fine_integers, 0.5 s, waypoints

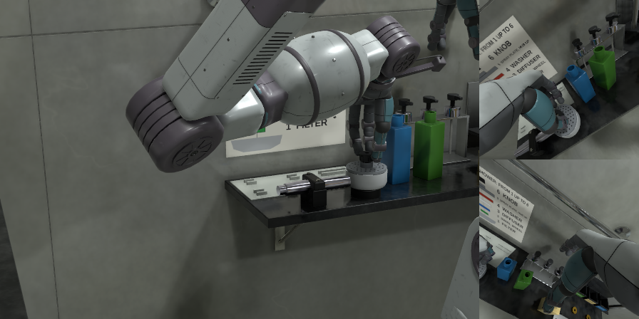R 528 -278 272, 0 0 -100, 100 0 0, 119, tips 21 -14 152, 30 130 154, 6 130 155. L 493 -56 92, 1 0 -100, -99 12 -1, 32, tips 24 -32 153, 34 -84 154, 9 -84 154. Camera -813 755 532, 89 -36 -29, -38 -92 -2
52789,-27818,27210,-22211,-22213,-9,11900,2126,-1356,15191,2996,12958,15361,573,13026,15451,49324,-5597,9232,-20776,23515,-128,3189,2430,-3200,15309,3392,-8437,15438,930,-8420,15410

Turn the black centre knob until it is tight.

52826,-27799,27184,-22214,-22214,3,11900,2125,-1353,15192,2996,12954,15362,572,13023,15453,53029,-4517,9153,-20794,23507,-89,3015,2000,-3453,15250,3321,-8467,15436,932,-8423,15412
